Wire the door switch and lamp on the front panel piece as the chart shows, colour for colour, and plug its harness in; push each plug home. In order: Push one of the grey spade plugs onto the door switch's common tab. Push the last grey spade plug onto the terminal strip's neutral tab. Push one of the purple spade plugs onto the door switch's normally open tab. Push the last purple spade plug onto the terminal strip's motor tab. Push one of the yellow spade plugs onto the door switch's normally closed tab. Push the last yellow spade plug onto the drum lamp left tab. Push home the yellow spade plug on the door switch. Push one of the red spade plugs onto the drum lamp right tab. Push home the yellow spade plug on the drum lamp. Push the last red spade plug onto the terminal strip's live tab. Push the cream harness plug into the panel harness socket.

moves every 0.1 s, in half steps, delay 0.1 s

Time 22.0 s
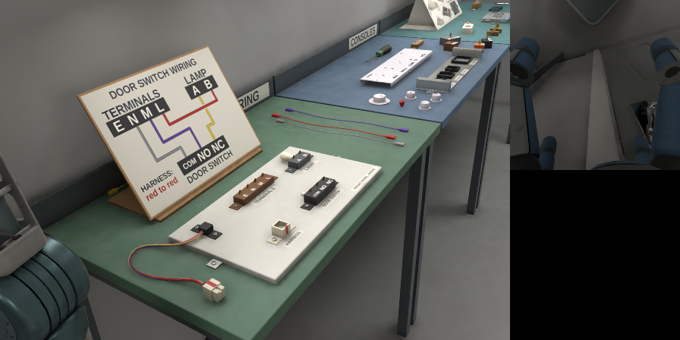C529 R334600402500600500401500511160t500407658i593500658m500593658r407500658e401544380

hold
B500500498
B500500494
B500500488
B500500481
B500500475
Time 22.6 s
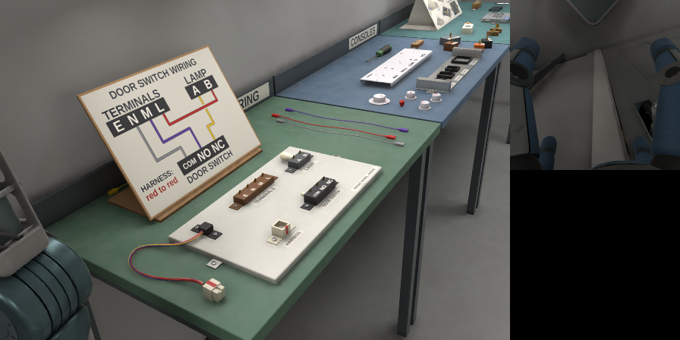C529 R336600403500600500401500513160t500407658i593500658m500593658r407500658e402544380

B500500469
R501500502 B500500464
B500500459
B500500454
R502500499 B500500450
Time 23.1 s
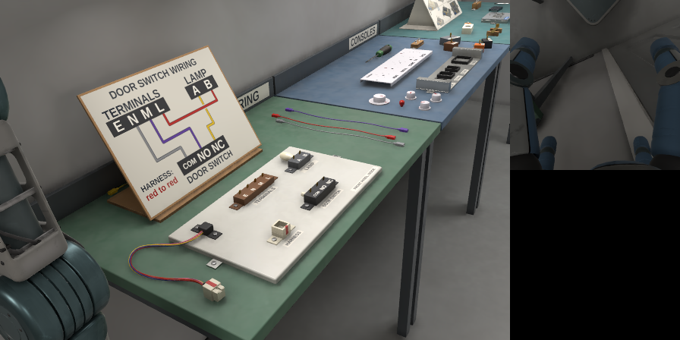C529 R348600411500600500404500527160t500407658i593500658m500593658r407500658e409544379

B500500445
B500500440
B500500436
B500500433
B500500429
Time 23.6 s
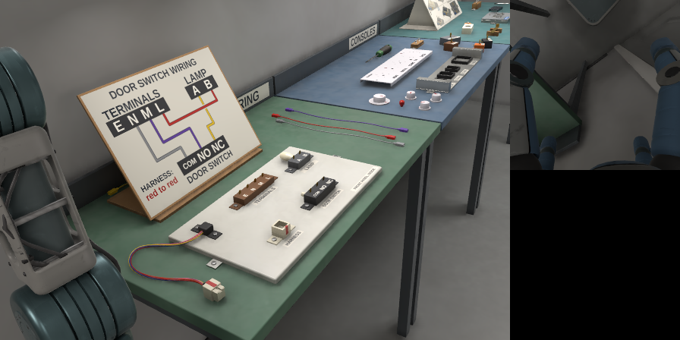C529 R370600420500600500412500548160t500407658i593500658m500593658r407500658e422544375

B500500426
B500500423
B500500421
B500500419
B500500418
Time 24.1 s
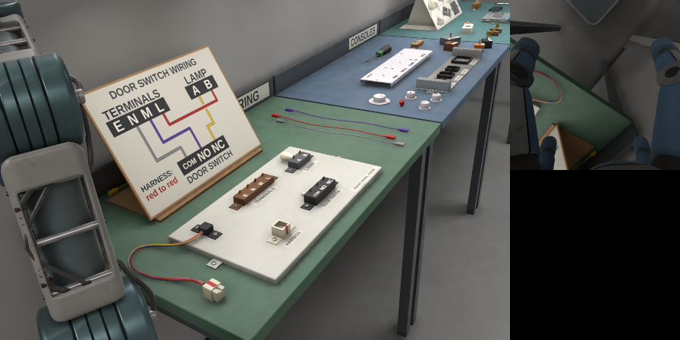C529 R400600424500600500430500571160t500407658i593500658m500593658r407500658e437544366

B500500417
R502500499 B500500416
B500500415
B500500416
B500500417
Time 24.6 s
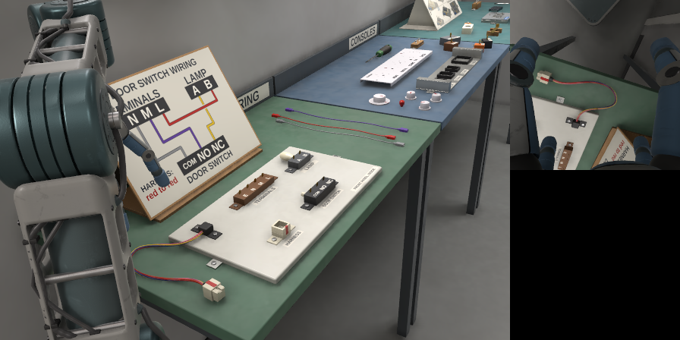C529 R433600417500600500456500590160t500407658i593500658m500593658r407500658e449544351

B500500418
R500498500 B500500420
B500500422
B500500425
B500500427
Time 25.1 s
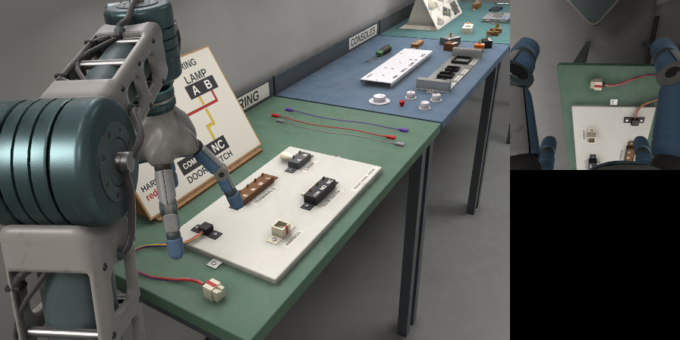C529 R461600402500600500486500599160t500407658i593500658m500593658r407500658e456544334

B500500431
B500500434
B500500439
B500500443
R498500501 B500500448
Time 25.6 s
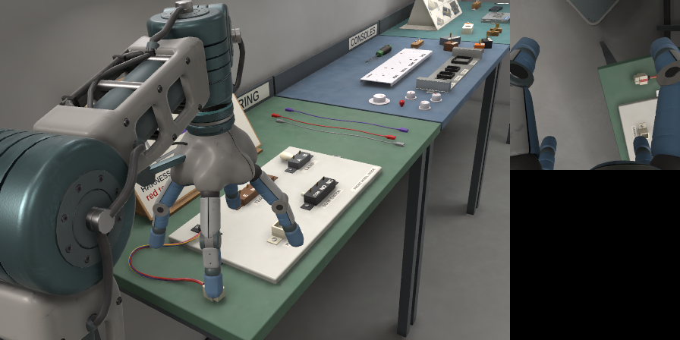C529 R481600382500600500514500599160t500407658i593500658m500593658r407500658e458544315

B500500452
B500500457
B500500462
B500500468
B500500474
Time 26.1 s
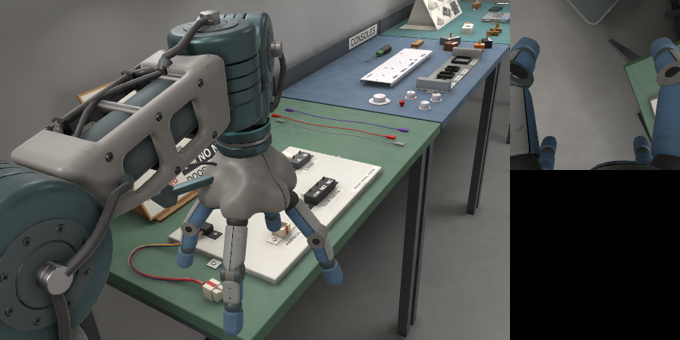C529 R489600369500600500528500596160t500407658i593500658m500593658r407500658e456544307

B500500480
B500500485
R499500503 B500500491
hold
hold
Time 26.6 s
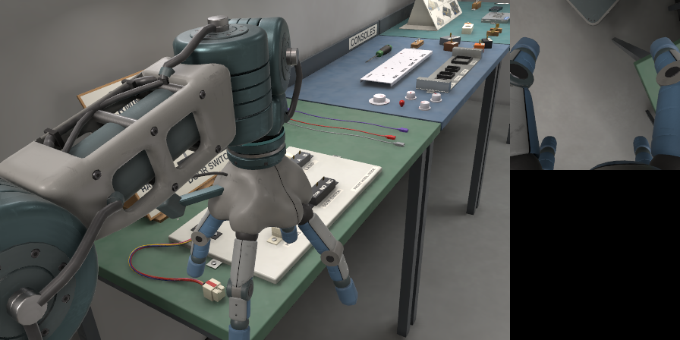C529 R492600363500600500534500594160t500407658i593500658m500593658r407500658e455544303

R500498500
hold
hold
hold
B501500501
B505500503
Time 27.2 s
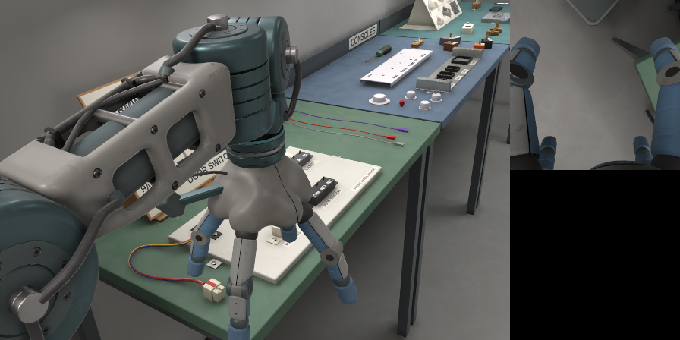C529 R492600363500600500534500594160t500407658i593500658m500593658r407500658e456544303

B510500507
B515500511
B519500515
B523500519
B528501522
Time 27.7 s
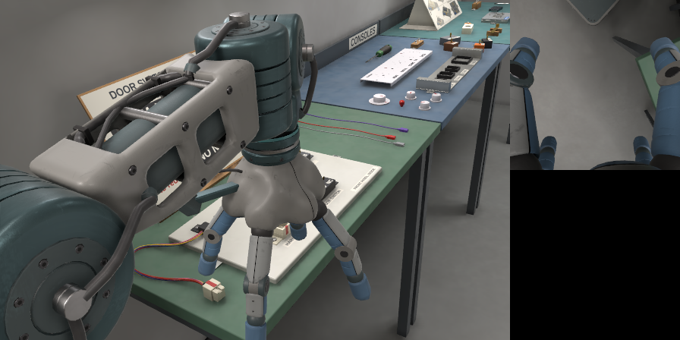C529 R497600364500600500531500595160t500407658i593500658m500593658r407500658e462544303

B533501525
B537501527
R500500500 B541501530
B545501534
B549502536
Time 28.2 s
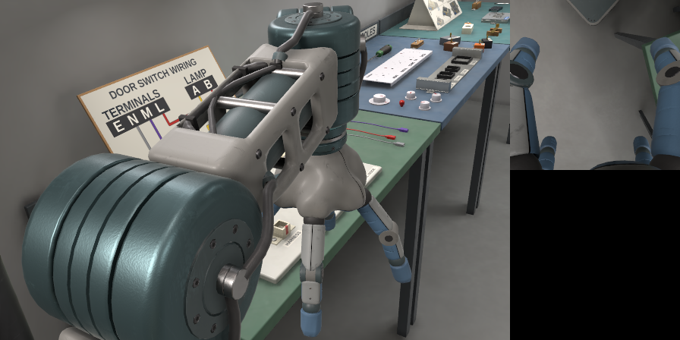C529 R510600368500600500521500598160t500407658i593500658m500593658r407500658e481544304

B552502539
B555502541
B558502543
B561503546
B564503548
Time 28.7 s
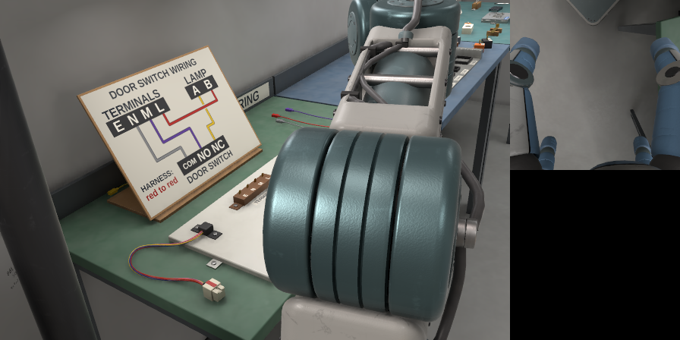C529 R532600378500600500504500600160t500407658i593500658m500593658r407500658e518544311

B566503548
B568503549
B569504551
B570504552
B572504552
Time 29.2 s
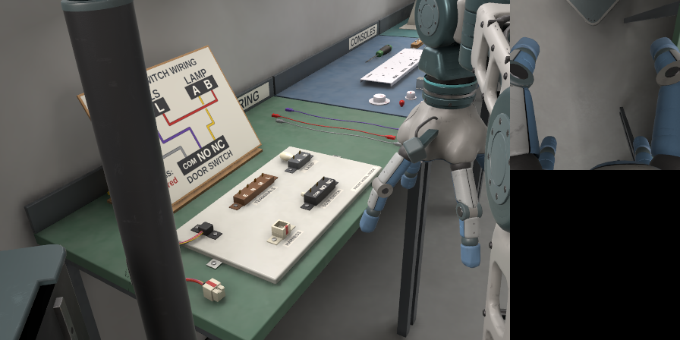C529 R552600392500600500486500599160t500407658i593500658m500593658r407500658e547544322

B573504552
B573504553
B573504553
R498500501 B573504553
B572504553
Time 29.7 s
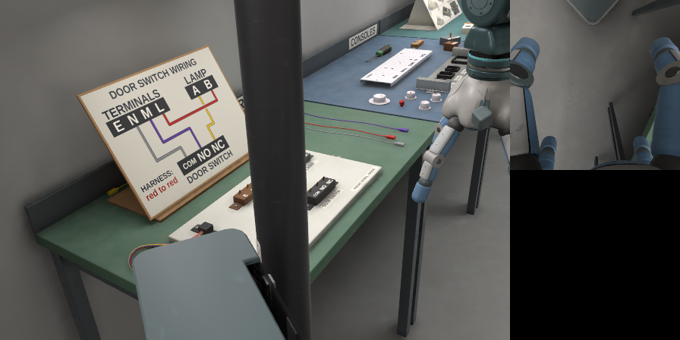C529 R573600413500600500466500594160t500407658i593500658m500593658r407500658e583544344

B571504552
B570504551
B569504550
B567504549
B565504547
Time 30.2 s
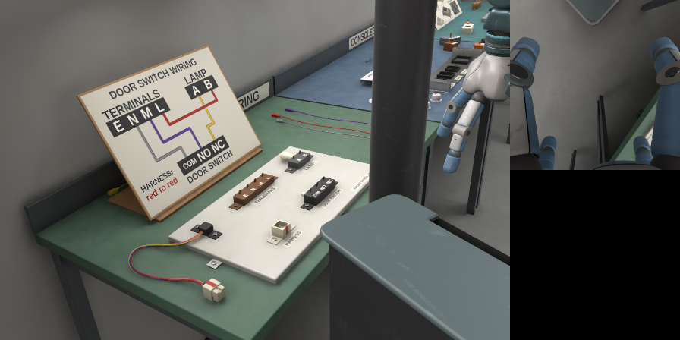C529 R589600440500600500445500584160t500407658i593500658m500593658r407500658e618544378

B563503545
B560503542
B557503541
B554503539
B551502535
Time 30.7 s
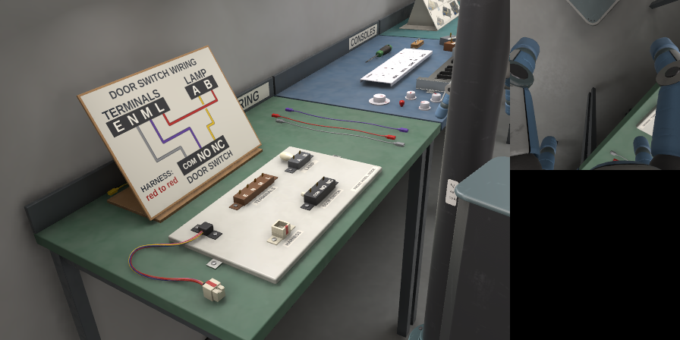C529 R597600461500600500432500574160t500407658i593500658m500593658r407500658e633544401

B547502531
B543502529
B539501526
R500500500 B536501522
B531501520
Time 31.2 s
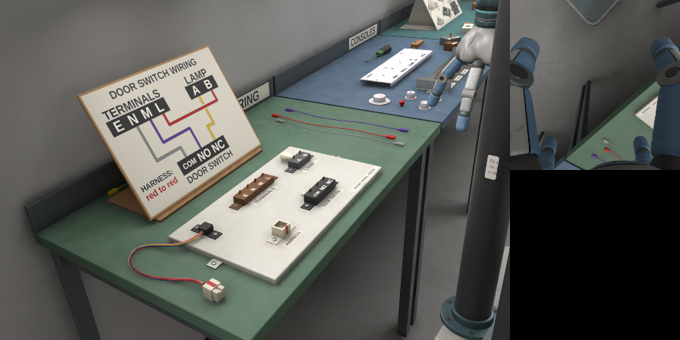C529 R601600480500600500423500564160t500407658i593500658m500593658r407500658e645544425

B527501517
B522500512
R502498499 B518500509
B513500508
B508500506
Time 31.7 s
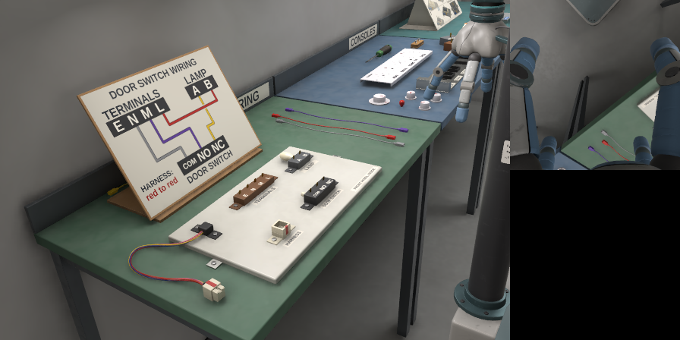C529 R603600490500600500419500558160t500407658i593500658m500593658r407500658e650544438

B503500504
B501500506
B502500511
B504500519
B506500526
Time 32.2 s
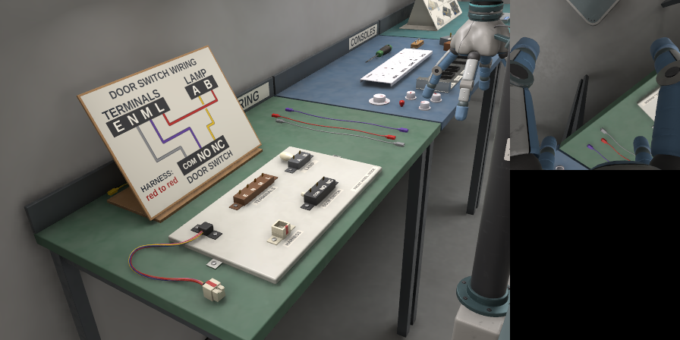C529 R602600492500600500418500557160t500407658i593500658m500593658r407500658e651544441

B508500532
B509501538
R498500501 B511501544
B513501549
B514501554
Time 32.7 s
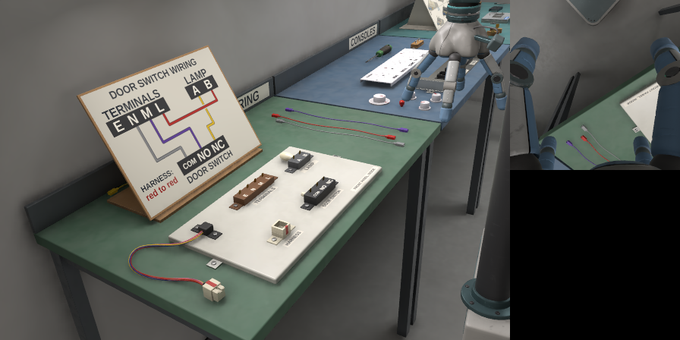C529 R591600493500600500411500545160t500407658i593500658m500593658r407500658e646544449

B515501559
R499500498 B516501564
B517501568
B518502572
B518502576
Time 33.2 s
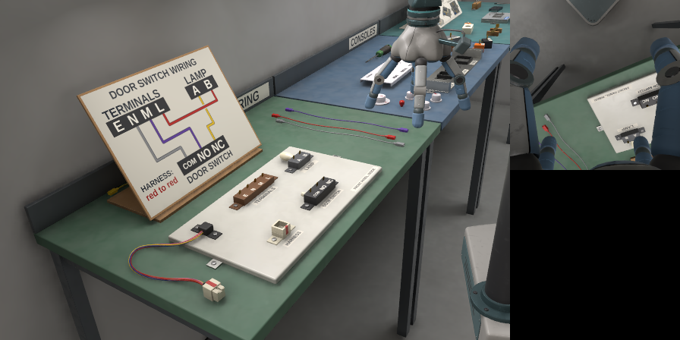C529 R571600490500600500403500522160t500407658i593500658m500593658r407500658e635544461

B519502577
B519502578
B520502579
B520502580
B520502579
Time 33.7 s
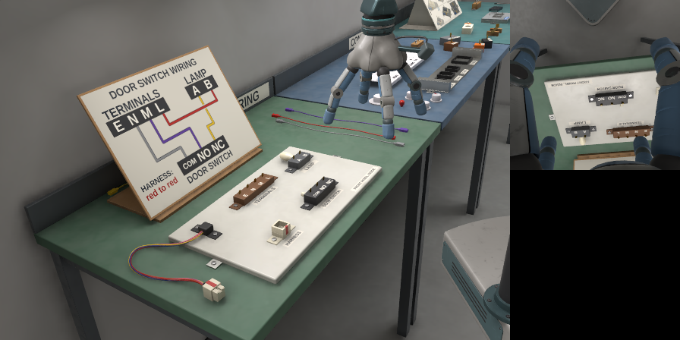C529 R548600480500600500400500492160t500407658i593500658m500593658r407500658e617544472

B519502578
B518502577
B518502575
B518502572
B517502568
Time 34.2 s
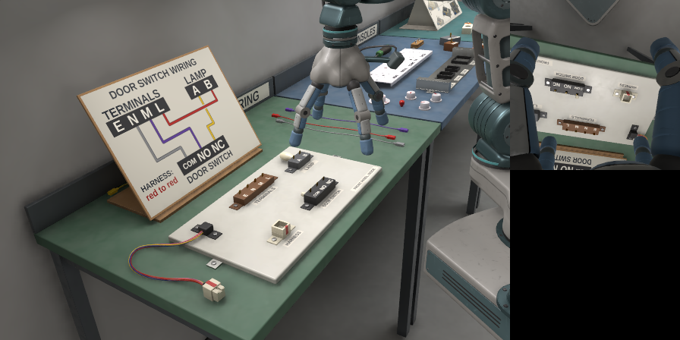C529 R528600464500600500408500462160t500407658i593500658m500593658r407500658e597544478

B515502563
B514502559
B513502554
B511502548
B510502541
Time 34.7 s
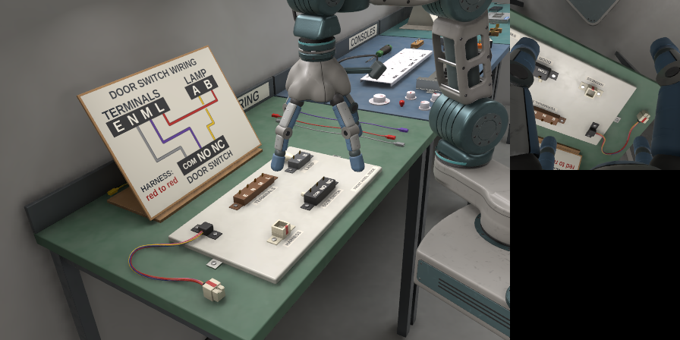C529 R517600448500600500420500441160t500407658i593500658m500593658r407500658e581544477

B508502535
R501500502 B506502529
R501500502 B505502522
B504502516
R499500503 B501502508
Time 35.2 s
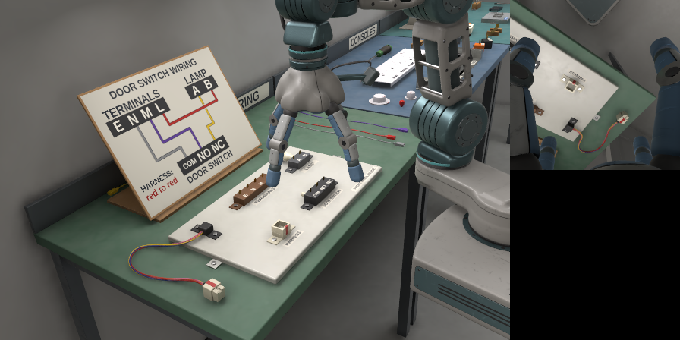C529 R513600438500600500428500431160t500407658i593500658m500593658r407500658e573544476

hold
hold
hold
hold
hold
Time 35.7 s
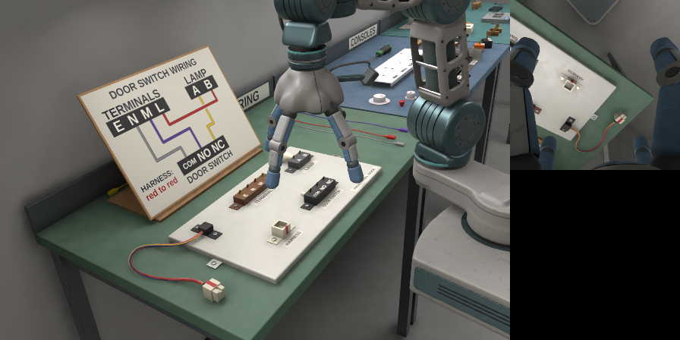C529 R513600437500600500429500430160t500407658i593500658m500593658r407500658e572544476

hold
hold
hold
B500500500
Ri506500497r494500497
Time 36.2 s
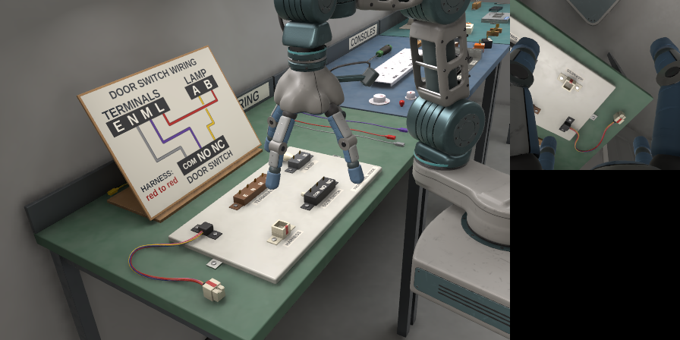C529 R513600437500600500429500430160t500407658i593500658m500593658r407500658e572544475

Ri517500491r483500491
Ri519500490r481500490
Ri521500487r479500487
Ri517500488r483500488
Ri513500490r487500490
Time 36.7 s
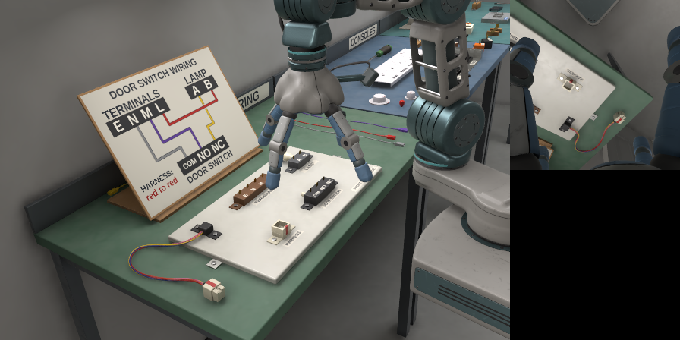C529 R513600437500600500429500430160t500407658i614500646m500593658r386500646e572544475

hold
hold
R506502510500502500500t500507500m500493500
R513504522500506500500t500512500m500488500
R524506539500512500500t500511500
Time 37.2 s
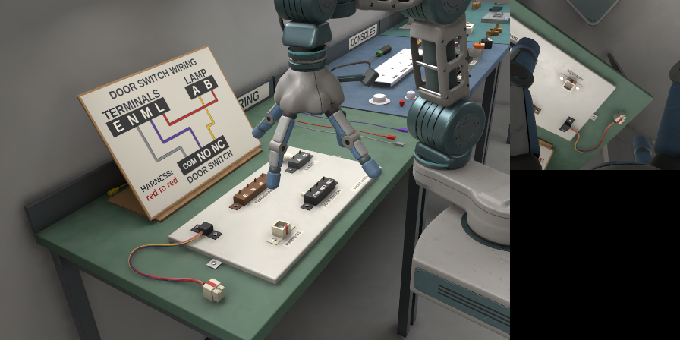C529 R513600438500600500428500430160t500408658i624500638m500592658r376500638e572544476

R531510551500516500500t500511499m500489499
R538512559500520500500t500511500m500489500e552514520
R540512562500522500500t500511500m500489500
R541512564500522500500t500512500m500488500
R538514563500522500500t500511500m500489500
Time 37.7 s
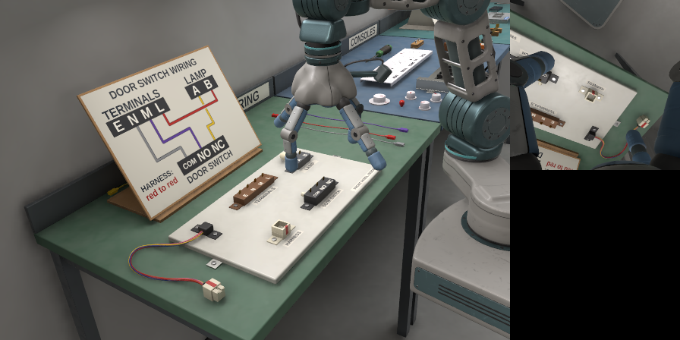C529 R521602451500600500419500442127t500427658i624500638m500574658r376500638e584546481

R539514565500524500500t500511500m500489500
R539512565500526500500t500512500m500489500
R537512564499526498500t500512500m500489500
R538512563499526498500t500512500m500489500
R539512565500528500500t500512500m500488500
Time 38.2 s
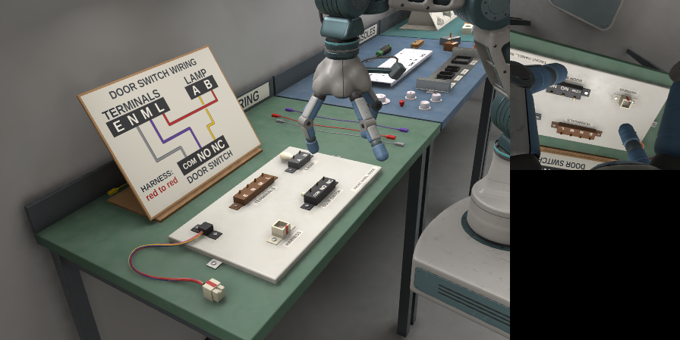C529 R531605468500600500408500461093t500445658i624500638m500558658r376500638e598549481

R540510562500528500500t500512500m500488500
R538510563502528499500t500513500m500488500e523510503
R538512566502528499500t500513500m500487500
R538514566500528500500t500513500m500487500
R539512561500528500500t500513500m500487500
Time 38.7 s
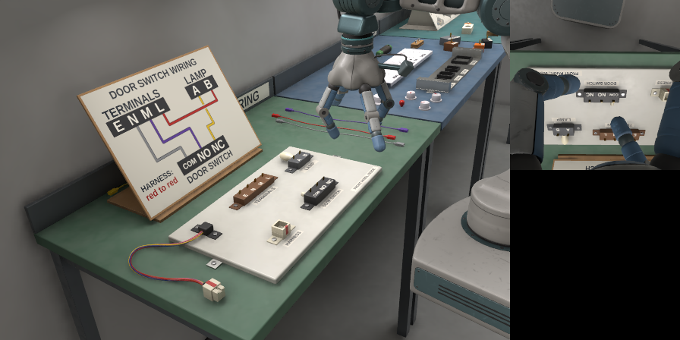C529 R541608485500600500401500486057t500465658i624500638m500541658r376500638e607553479

R537512562499528498500t500512500m500487500e516508511
R538512563499526498500t500506500m500487500e515508517
R538510563500526500500t500504498m500494498
R538510563502526499500t500516492i498500502m500477488r502500502
R537510562502526499500t500505498i499500500m500492497r501500500
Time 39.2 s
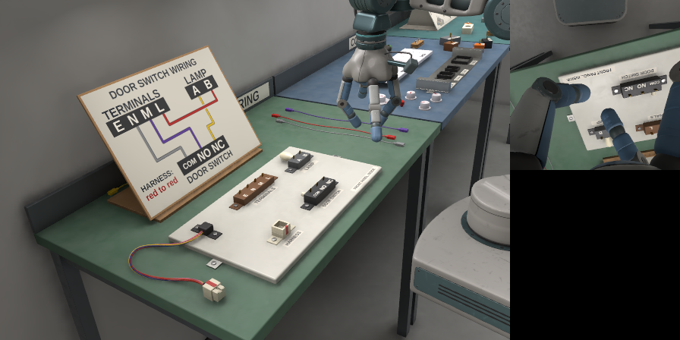C529 R552612502500600500401500511025t500479657i624500638m500523658r376500638e612555481

R538512563500522500500t500513494i497500502m500478489r503500502
R540510562t500517489i495500504m500473481r505500504
R538510563500498500500t500497501i501500499m500503502r499500499
R536512563502480499500t500489506i503500497m500514508r497500497
R537512562502462499500t500488506m500515508
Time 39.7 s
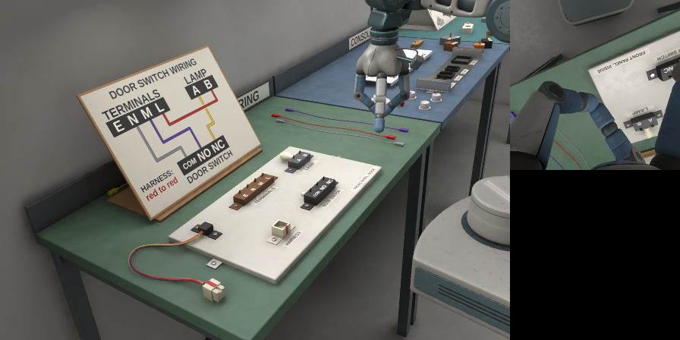C529 R562614518500600500403500524000t500491652i620500641m500505649r380500641e617558487

R536510560500450500500e514510531
R535510558500444500500t500497501e513510532
R534510556500442500500t500500501m500501501e513508529
R533508557502440499500t500501500e511514526
R534510556502440499500e511514526
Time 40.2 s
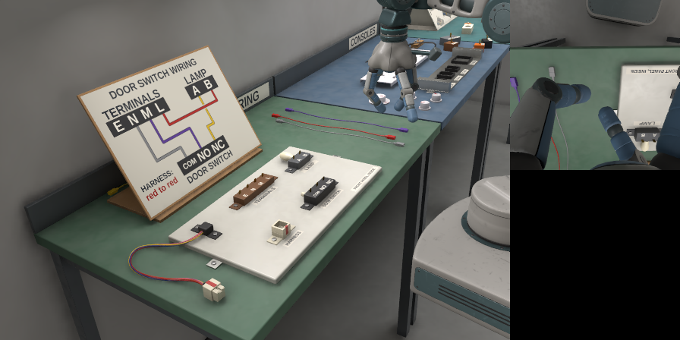C529 R573618536500600499403500474021t500480658i624500638m500520657r376500638e621562497

R534510556501440502500e513514529
R534512556501442502500e514514534
R532518553502442499500e510520532
R525536541502450499500e506540522
R518554529502462499500e503554512
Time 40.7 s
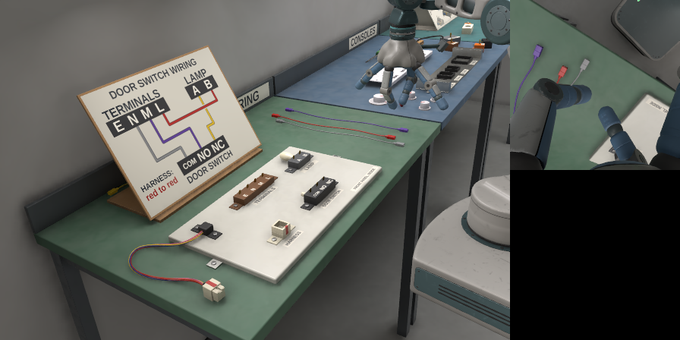C529 R581621549500600499427499431019t500481658i624500638m500519657r376500638e623565504

R511566514503478501500
R503572505
R500564500500498500500
R499552498
R499538498
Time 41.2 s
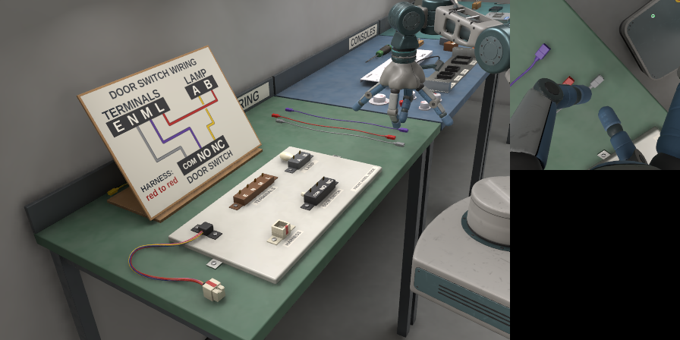C529 R583637553500600500442500419019t500481658i624500638m500519657r376500638e623581507

R500524500
R500512500
hold
hold
hold
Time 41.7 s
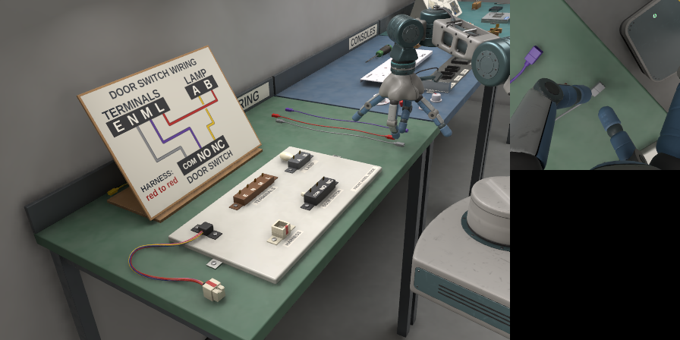C529 R583643553500600500442500419019t500481658i624500638m500519657r376500638e623587507

hold
R498496501
R498490504
R495482510499498503500e502480499
R492474514498496504500
R492466517495494503500
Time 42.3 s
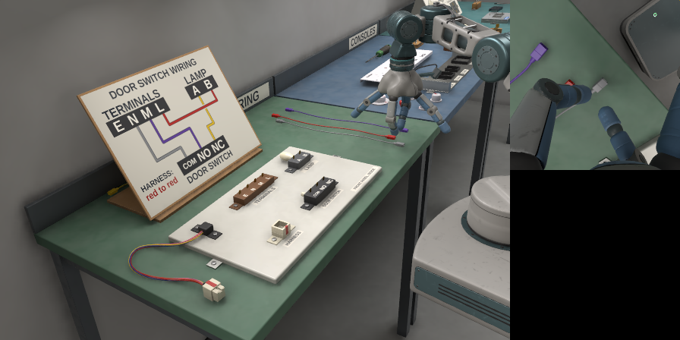C529 R582640555499600499443498418019t500481658i624500638m500519657r376500638e623583508

R486458520496494505500e500448516
R483452522498494504500e497440507
R484448519498492504500e497434507
R481446519499492505500
R483448518499492505500e492430498
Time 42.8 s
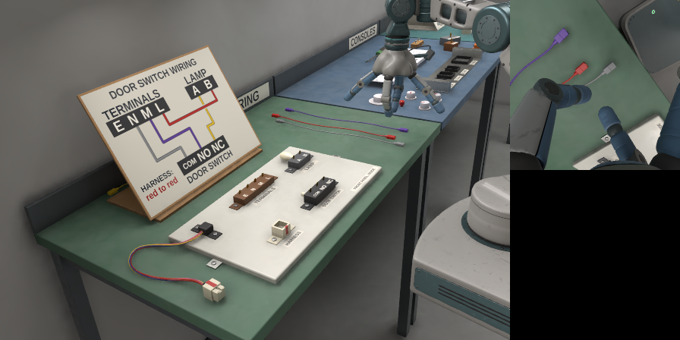C529 R578629559496600495448493415019t500481658i624500638m500519657r376500638e622570510

R481450511500490504500e490426483
R481460504502492503500e486434481
R485478502500496504500e487446478
R488504500500500504500e485458479
R495528499499506503500e482466478
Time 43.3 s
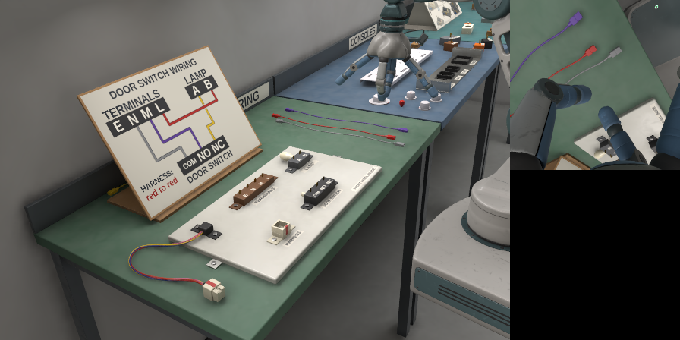C529 R574620562491599494454490412019t500481658i624500638m500519657r376500638e619552508

R501544497500510500500e479474480
R508552493502512499500e478478478
R513552487502512496500e478482476
R520550483505510492500e477484474
R523548479505508490500e477488474
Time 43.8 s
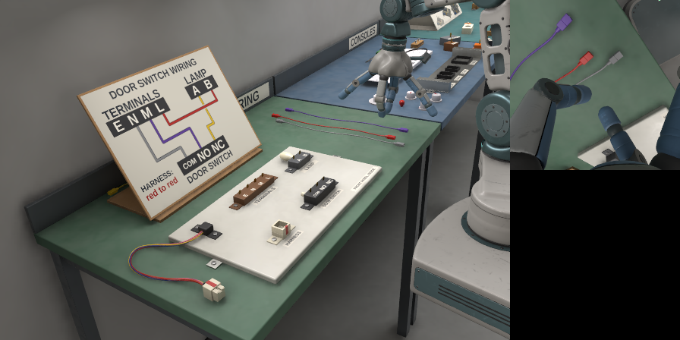C529 R575632560490599495446491416019t500481658i624500638m500519657r376500638e614546503

R524542478505504490500e479490473
R524534478504504491500e481492476
R523528479504504491500e483494480
R517522482502502492500e488496484
R513514487501500495500e491498489
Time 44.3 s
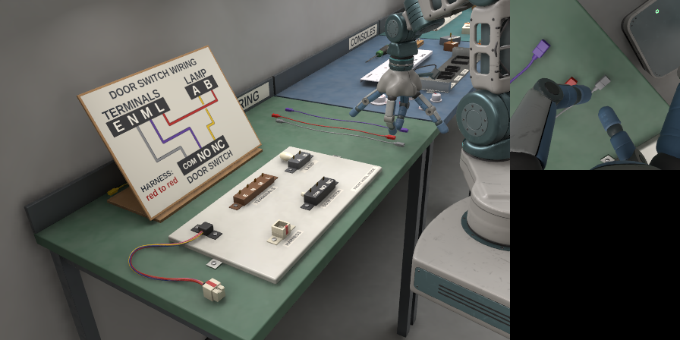C529 R582642554499600500442499419019t500481658i624500638m500519657r376500638e608543496

R508506493
R501502497
hold
hold
hold
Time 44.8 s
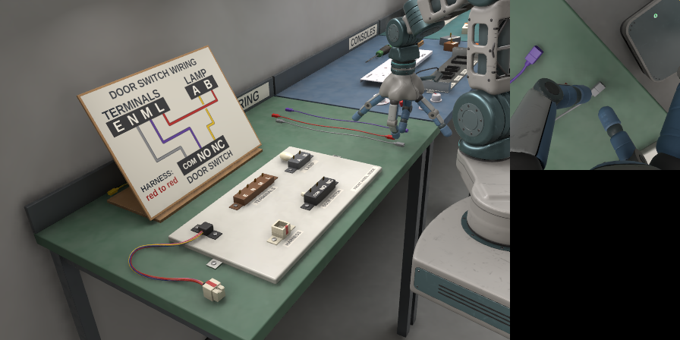C529 R583643553500600500442500418019t500481658i624500638m500519657r376500638e608543495

R500508500
R500518500500502500500
R500526500
R500530500
R500526500
R500518500
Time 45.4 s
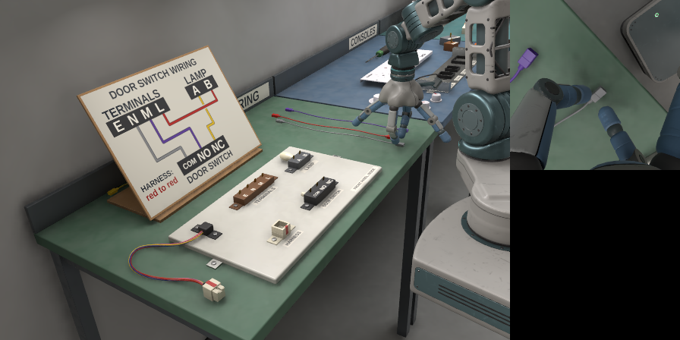C529 R583648553500600500441500419019t500481658i624500638m500519657r376500638e607543498

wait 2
Rt500499500
hold
Rt500505500m500495500
Rt500505500
Rt500505500m500495500
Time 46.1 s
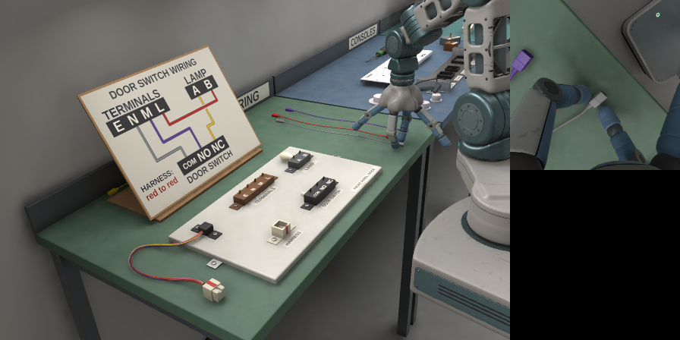C529 R583651553500600500441500419018t500481657i624500638m500519657r376500638e606544499

Rt500505500m500495500
Rt500505500m500495500
Rt500501500m500499500
Rt500501499i499500501m500498498r501500501
Ri498500502r502500502
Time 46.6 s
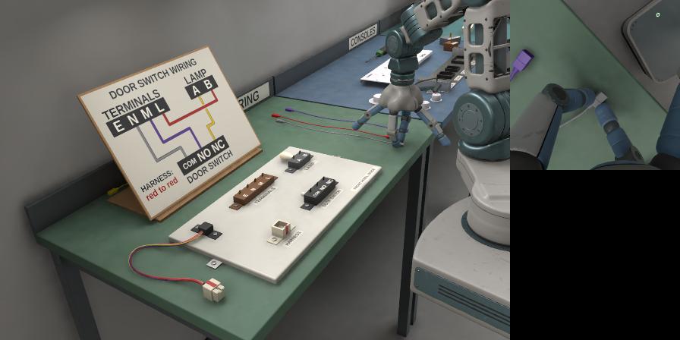C529 R583650553500600500441500419008t500487658i624500638m500514658r376500638e606544499

hold
R500502500i498500502r502500502
Ri497500503r503500503
hold
Ri497500503r503500503
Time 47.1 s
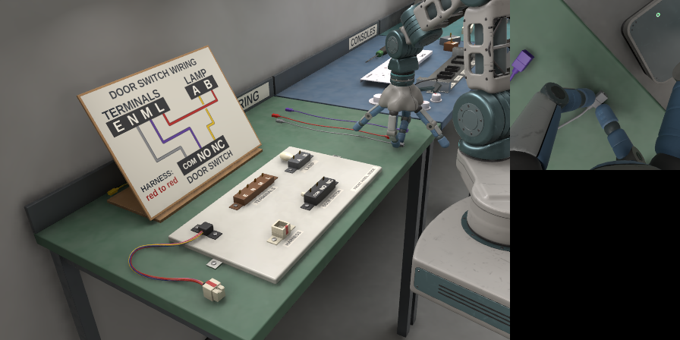C529 R583651553500600500441500419008t500487657i621500641m500514657r379500641e606544499

hold
hold
R500494500495500491500i501500499r499500499
R498484501488500484500
R491474501483502475500
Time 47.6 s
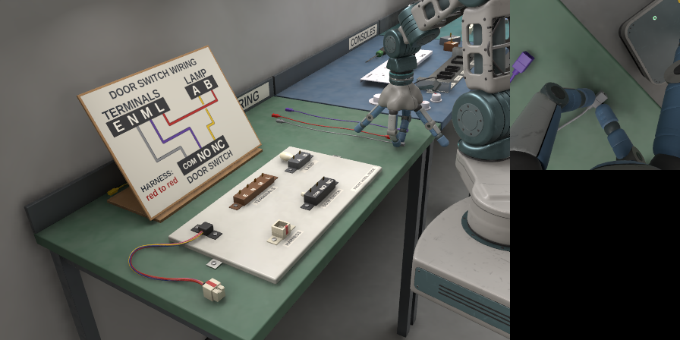C529 R583650553504600498441500419008t500487658i619500643m500514657r381500643e605544500

R486466497479506469500
R471462483479512469500
R456464466482520474500
R445468452485530479500
R438472444487534482500
